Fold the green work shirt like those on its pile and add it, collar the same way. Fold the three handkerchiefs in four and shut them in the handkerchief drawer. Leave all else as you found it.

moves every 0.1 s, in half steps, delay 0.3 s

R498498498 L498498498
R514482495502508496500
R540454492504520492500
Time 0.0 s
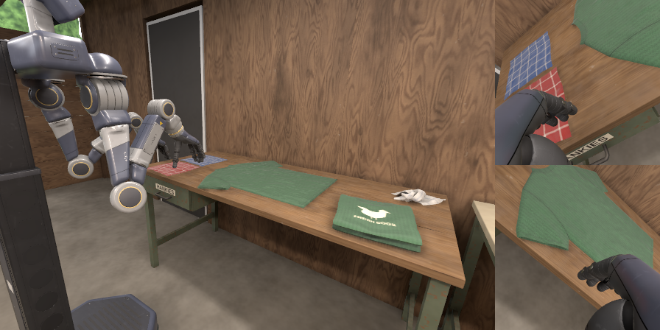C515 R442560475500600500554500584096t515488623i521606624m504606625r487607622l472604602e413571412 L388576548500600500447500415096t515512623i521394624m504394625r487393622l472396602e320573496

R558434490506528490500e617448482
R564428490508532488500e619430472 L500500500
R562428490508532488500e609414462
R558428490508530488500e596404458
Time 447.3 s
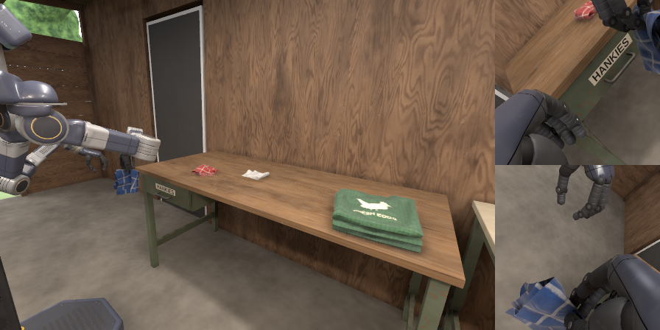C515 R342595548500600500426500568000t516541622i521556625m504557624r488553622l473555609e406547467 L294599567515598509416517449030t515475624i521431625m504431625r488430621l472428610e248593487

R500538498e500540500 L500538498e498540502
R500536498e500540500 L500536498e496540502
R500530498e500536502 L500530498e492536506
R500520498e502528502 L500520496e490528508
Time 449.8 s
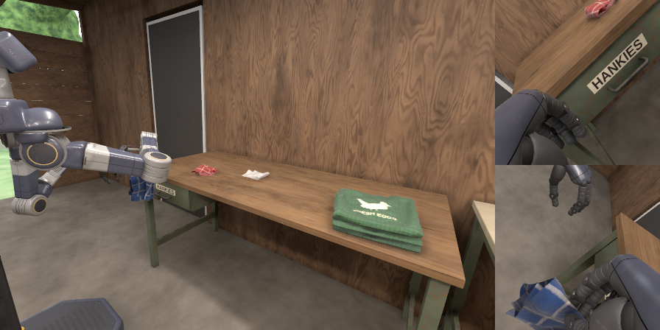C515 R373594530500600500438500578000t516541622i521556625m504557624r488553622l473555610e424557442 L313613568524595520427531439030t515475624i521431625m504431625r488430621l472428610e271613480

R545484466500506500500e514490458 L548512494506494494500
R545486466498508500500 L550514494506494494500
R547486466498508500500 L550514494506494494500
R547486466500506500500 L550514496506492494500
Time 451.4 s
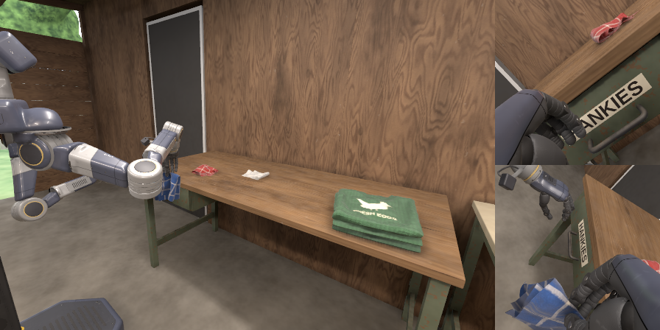C515 R415581501499600500454500589000t516541622i521556625m504557624r488553622l473555609e428555406 L357625565533584542447554434030t515475624i521431625m504431625r488430621l472428610e290608460

hold
hold
hold
R496498502 L496500500
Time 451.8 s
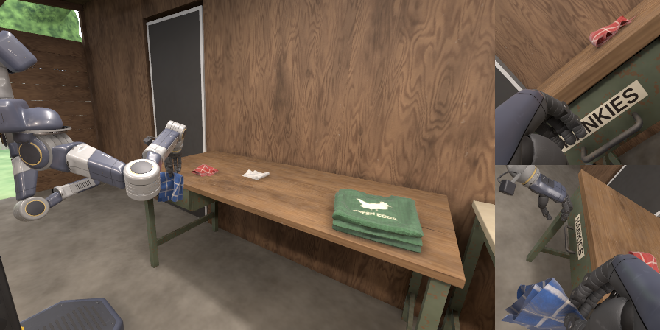C515 R416581500500600500455500589000t516541622i521556625m504557624r488553622l473555609e428555405 L358625565533584542448554434030t515475624i521431625m504431625r488430621l472428610e291607460

L494500500
hold
R496498500
hold
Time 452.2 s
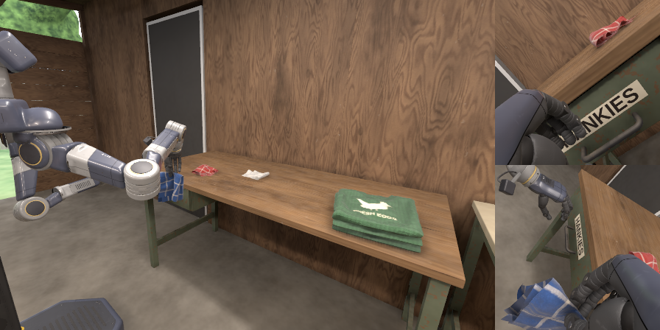C515 R416581500500600500455500589000t516541622i521556625m504557624r488553622l473555610e428555406 L358625565533584542448554434030t515475624i521431625m504431625r488430621l472428610e290607460

hold
hold
hold
hold
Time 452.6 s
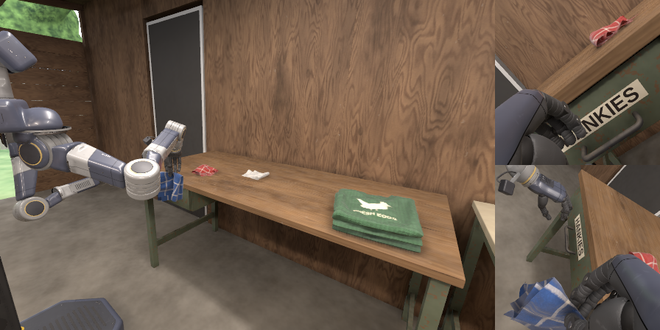C515 R416581500500600500455500589000t516541622i521556625m504557624r488553622l473555609e428555406 L358625565533584542448554434030t515475624i521431625m504431625r488430621l472428610e290608460

hold
hold
hold
hold
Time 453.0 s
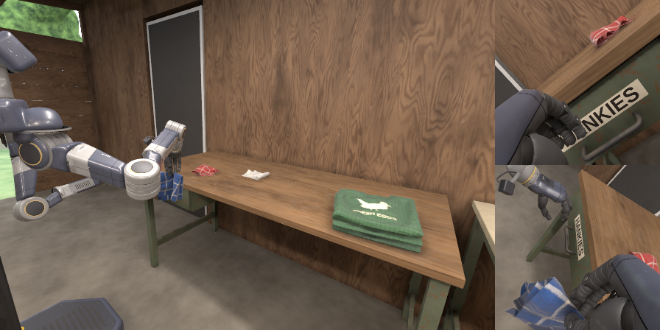C515 R416581500500600500455500589000t516541622i521556625m504557624r488553622l473555609e428555406 L358625565533584542448554434030t515475624i521431625m504431625r488430621l472428610e290607460

hold
hold
hold
hold
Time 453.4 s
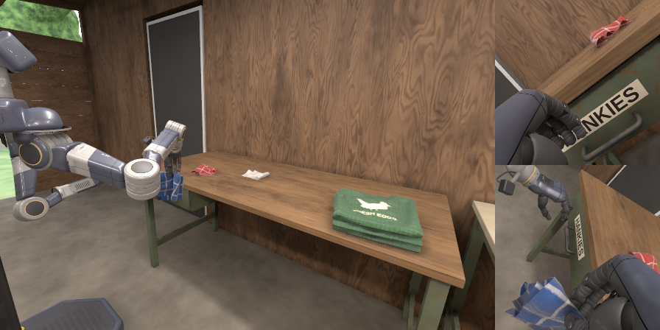C515 R416581500500600500455500589000t516541622i521556625m504557624r488553622l473555609e428555406 L358625565533584542448554434030t515475624i521431625m504431625r488430621l472428610e290607460

hold
hold
L508504506t500501500i500499500r500501500
L518510513t500496500i500501500m500501500l500501500
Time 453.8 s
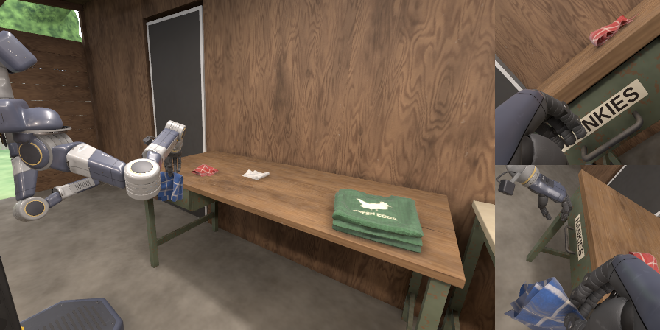C515 R416581500500600500455500589000t516541622i521556625m504557624r488553622l473555609e428555406 L358625565533584542448554434030t515475624i521431625m504431625r488430621l472428610e290607460

R498500500 L519512515t500499500
L520512513t500497500
L520512511t500501500
L520512511502500498500i500499500r500501500
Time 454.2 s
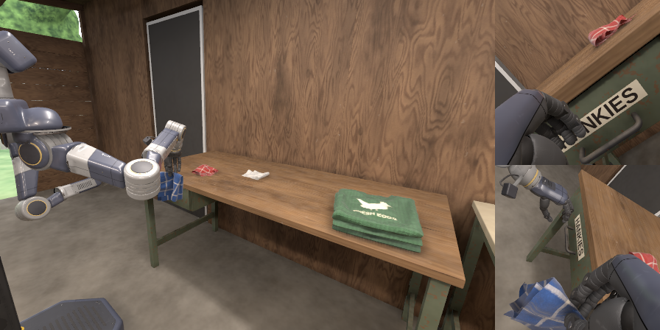C515 R416581500500600500455500589000t516541622i521556625m504557624r488553622l473555609e428555406 L360627567533584542448554434028t515474624i521431625m504431625r488431621l472428610e292608462

L522510513i500501500
L522510513i500499500m500499500l500501500e534494509
L518512511t500496499i500501500m500501500e548484498
L512508506t500500501m500501500e540484496
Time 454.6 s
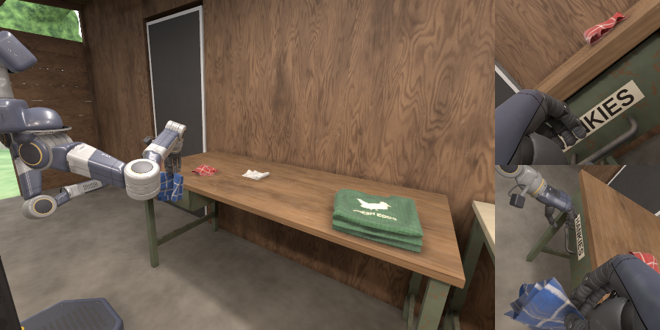C515 R416581500500600500455500589000t516541622i521556625m504557624r488553622l473555609e428555406 L366630570534584543448555434028t515474624i521431625m504432625r488431621l472429610e296607465

Lt500497500e518492499
Lt500502500
L498498498
Lt500502500
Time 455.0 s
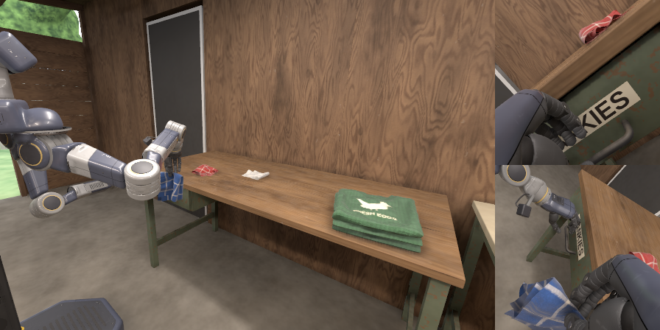C515 R416581500500600500455500589000t516541622i521556625m504557624r488553622l473555610e428555406 L369632572534584543448555434026t515473624i521432625m504432625r488432621l472429610e304605464

hold
R496498498 L496500498 B501500500
R492498494 L492500494 B504500500
R488498490 L488498490 B507500500
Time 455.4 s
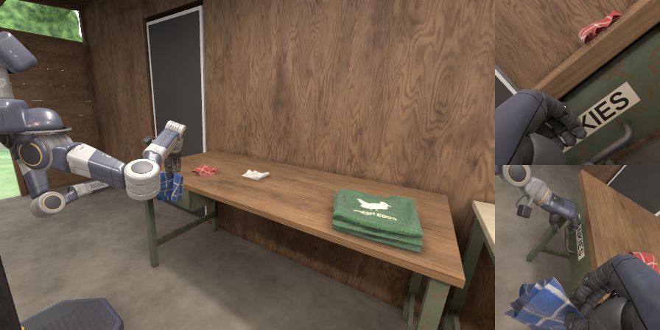C515 R416581500500600500455500589000t516541622i521556625m504557624r488553622l473555609e428555406 L369632572534584543448555434027t515474624i521432625m504432625r488432621l472429610e304605464

R487500485 L487500485 B509500500
R485500483 L485502483 B511500500
R483498479 L483498479 B512500500
R481498477 L481498477 B514500500
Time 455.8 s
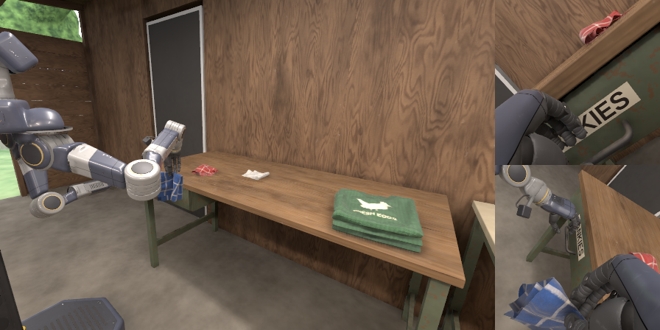C515 R416581500500600500455500589000t516541622i521556625m504557624r488553622l473555610e430556406 L369631572534584543448555434027t515474624i521432625m504432625r488432621l472429610e303605464

R479498477e495502480 L481500477 B515500500
R479500477e495498480 L481500477 B515500500
R481500477 L481500477 B514500499
R479498477 L481498477 B513500499
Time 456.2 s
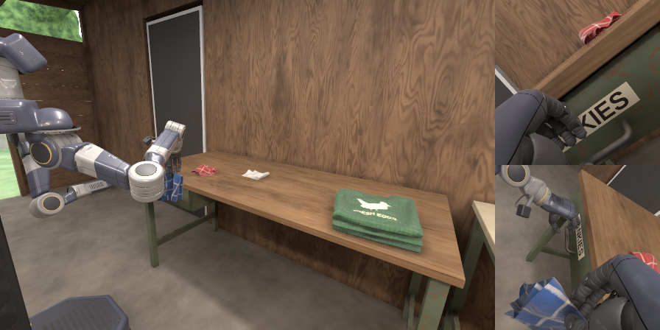C515 R416581500500600501455500589000t516541622i521556625m504557624r488553622l473555609e432557406 L369631572534584543448555434027t515474624i521432625m504432625r488432621l472429610e302605465

R481496479 L483498479 B512500500
R485498483 L485500483 B511500500
R488500488 L486500487 B509500500
R490500492 L490500492 B506500500
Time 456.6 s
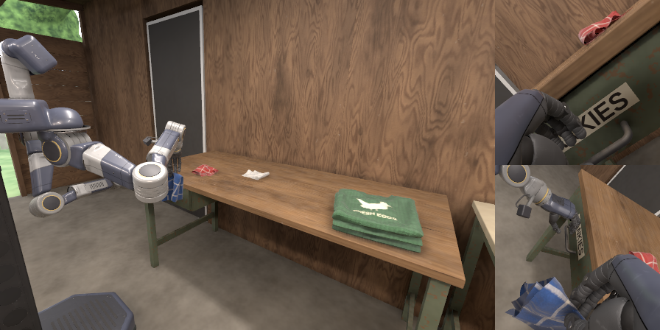C515 R416581500500600500455500589000t516541622i521556625m504557624r488553622l473555610e434557406 L369631572534584543448555434027t515474624i521432625m504432625r488432621l472429610e302605465

R492498494 L492498494 B503500500
hold
hold
hold
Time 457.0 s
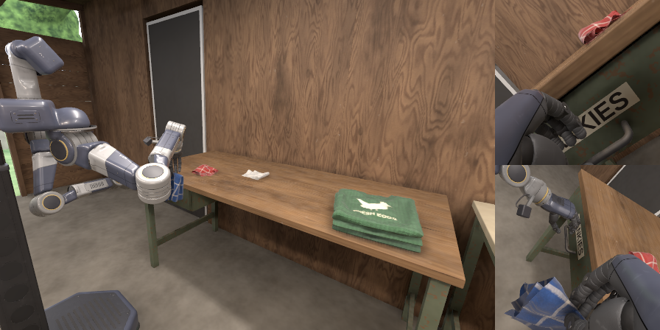C515 R416581500500600500455500589000t516541622i521556625m504557624r488553622l473555609e435558407 L369632572534584543448555434027t515474624i521432625m504432625r488432621l472429610e302604465

hold
hold
hold
hold
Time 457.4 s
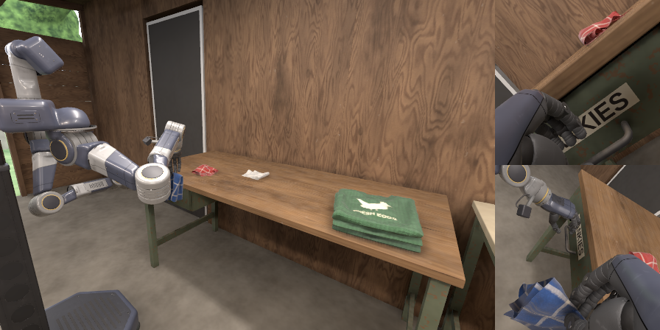C515 R416581500500600500455500589000t516541622i521556625m504557624r488553622l473555610e435558407 L369632572534584543448555434027t515474624i521432625m504432625r488432621l472429610e302604465

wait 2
L502506504
L506514508
L506516510
L506514508
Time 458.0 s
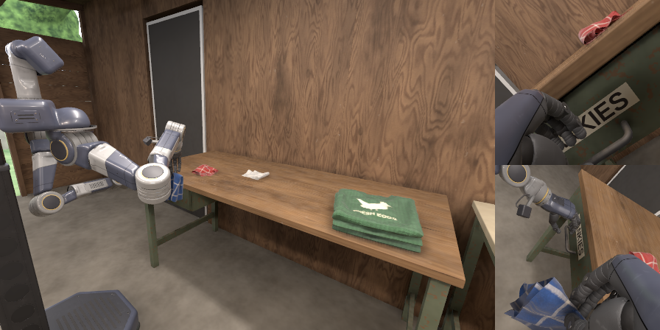C515 R416581500500600500455500589000t516541622i521556625m504557624r488553622l473555609e435558407 L370633572534584543448555434027t515474624i521432625m504432625r488432621l472429610e302604466

L506514508
L508516508
L508518512
L508522512
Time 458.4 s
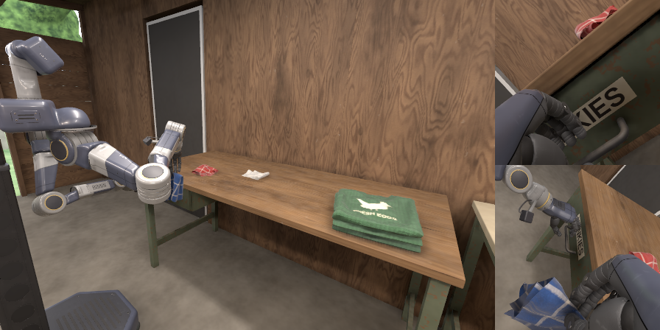C515 R416581500500600500455500589000t516541622i521556625m504557624r488553622l473555609e435558407 L372636575534584543448555434027t515474624i521432625m504432625r488432621l472429610e302606469

L508522512
L506520510
L502512506
hold
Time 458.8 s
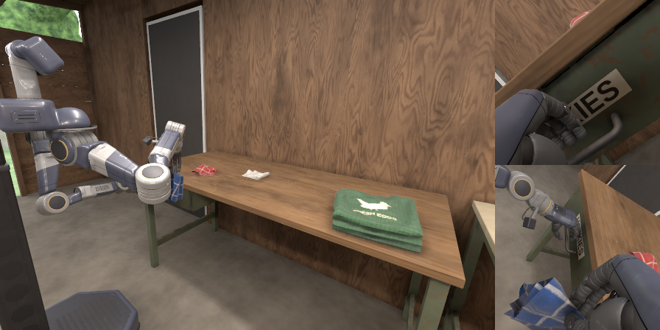C515 R416581500500600500455500589000t516541622i521556625m504557624r488553622l473555610e435558407 L374641577534584543448555434027t515474624i521432625m504432625r488432621l472429610e302607473

L498500498
Lt500497500i500503500m500504500r500504500l500505500
Lt500496500i500504500
Lt500496500i500504500
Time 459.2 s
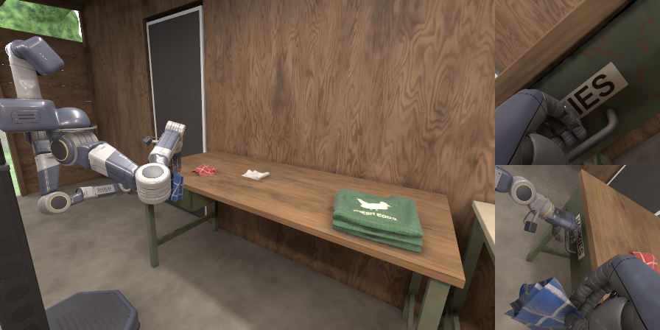C515 R416581500500600500455500589000t516541622i521556625m504557624r488553622l473555610e435558407 L374642578534584543448555434027t515474624i521432625m504432625r488432621l472430610e301608474

Lt501492498i500503499
Lt500499500i500501500
Lt500494499i500503500m500502500
Lt499501501i500500501m500503500r500503500l500505499
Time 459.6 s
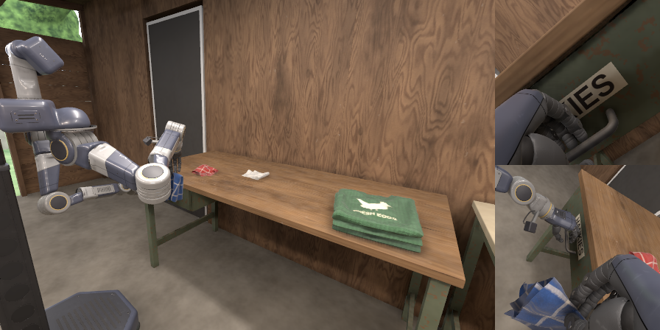C515 R416581500500600500455500589000t516541622i521556625m504557624r488553622l473555610e435558407 L374642578534584543448555434018t515469624i521437625m504436625r488436621l472434610e301608474

Lt500499501i500503500m500504500r500504500l500507499
Lt500499501i500504500m500504500r500505500
Lt500497500i500505500m500504500r500505500l501505500
Lt500496500i500499500m499500500r500505500l501504500
Lt500496500m500499500r499500500l500504500
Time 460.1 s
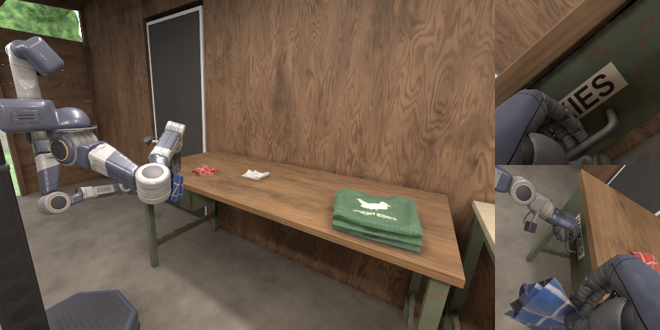C515 R416581500500600500455500589000t516541622i521556625m504557624r488553622l473555609e435558407 L374642578534584543448555434012t515466624i521440625m504440625r488439621l472441609e301608474

Lt500496500r500499500l500504500
Lt501491497i500507499m500504499r500502499l500500501
Lt503477489i499515495m500508497r501504498l500499500
Lt505465480i499521491m501512495r501506498
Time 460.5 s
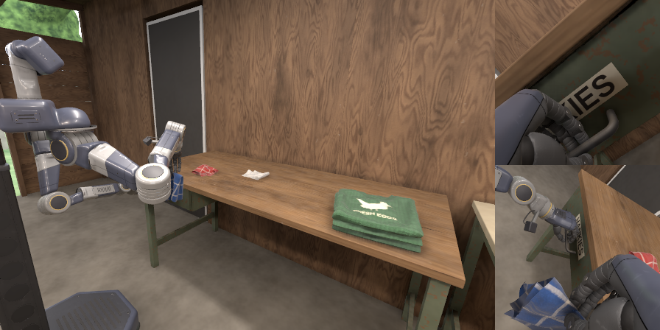C515 R416581500500600500455500589000t516541622i521556625m504557624r488553622l473555610e435558407 L374642578534584543448555434009t515463625i521439625m504440625r487441622l472445609e301608474

Lt505464479i499521491
Li499521491m501512495r500506498
Lt504467481l501502500
Li493521490r500507497
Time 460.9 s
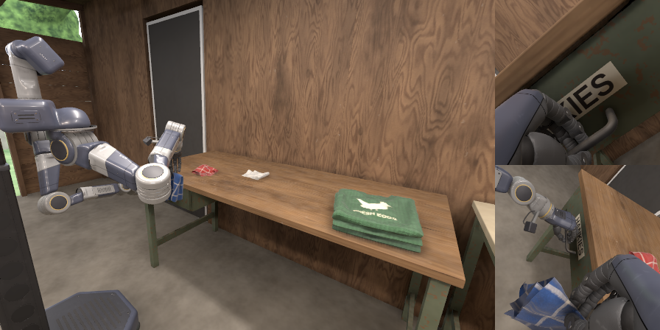C515 R416581500500600500455500589000t516541622i521556625m504557624r488553622l473555609e435558407 L374643578534584543448554434002t516459623i522442625m504442625r488441622l472445609e301608474

Lm499508495
hold
Lm500509495l502503499
Le492502504
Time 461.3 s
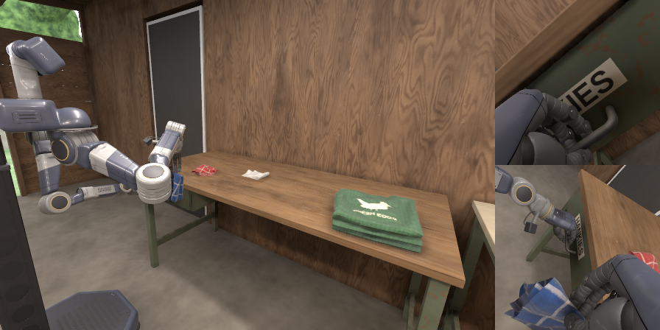C515 R416581500500600500455500589000t516541622i521556625m504557624r488553622l473555609e435558407 L374643578533584543447554434000t516458622i521443625m505444625r487442621l472445609e302608474

R496498498 Le482506511
Le475510513
Le475510515
Le475508515
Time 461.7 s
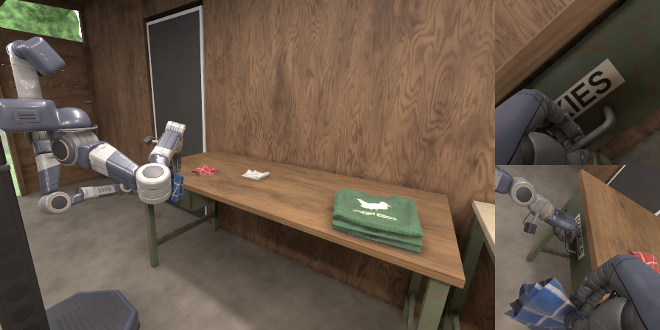C515 R416581500500600500455500589000t516541622i521556625m504557624r488553622l473555609e435558406 L374644578533584543447554435000t515458622i519443625m504444625r487442621l472445609e299609476

L496490498498498496500e475506517
Le475506517
Lt504469483i501520491e479504513
L494494498
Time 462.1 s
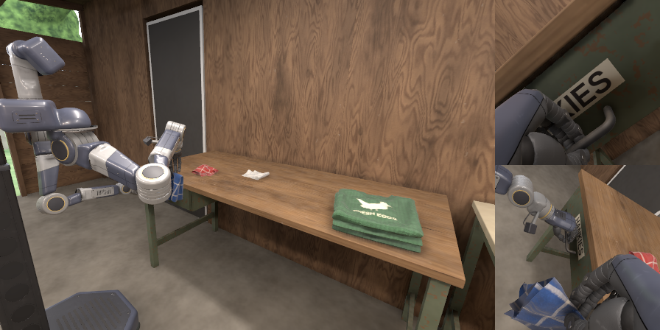C515 R416581500500600500455500589000t516541622i521556625m504557624r488553622l473555609e435558406 L374644578533584543447554435000t515458622i519443625m504444625r487442621l472445609e294610479

L490496494
L488496490498498498500
L485494483
L481494479496498498500
